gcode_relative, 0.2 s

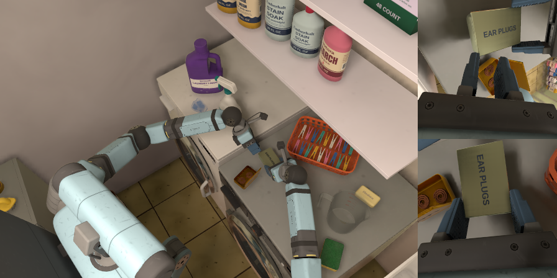R 694 6 62, 18 67 -72, 97 -26 0, 60. L 681 106 99, 12 -58 -81, -51 -73 45, 24. Camera 172 -400 1275, 29 47 -83, 75 -65 -11

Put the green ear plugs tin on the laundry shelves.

T1 G91 G1 X-0.7 Y-9.7 Z42.7 A0.0 B0.0 C-4.2 S50.2
T2 G91 G1 X-17.5 Y-2.2 Z2.2 A3.0 B-2.9 C-6.9 S24.0
